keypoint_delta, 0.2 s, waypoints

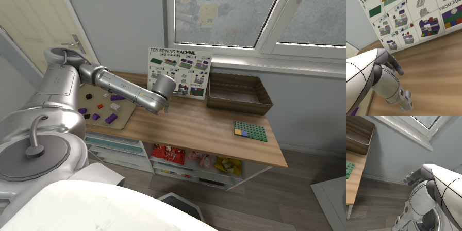R 595 286 105, 0 100 0, 63 0 78, 104, tips 9 -10 133, 25 112 135, 7 113 135, -11 113 131. L -47 456 473, 0 100 -1, 26 -1 -97, 25, tips 15 -22 122, 17 -79 124, 7 -47 80, -10 -44 71. Base. Head 24 48. Camera 534, 0 74 67, 100 0 0

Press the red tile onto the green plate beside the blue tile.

R500500500500500500500500500 L447497514504499496495499503t500500500i500501500m500500499r500500500 B500500500
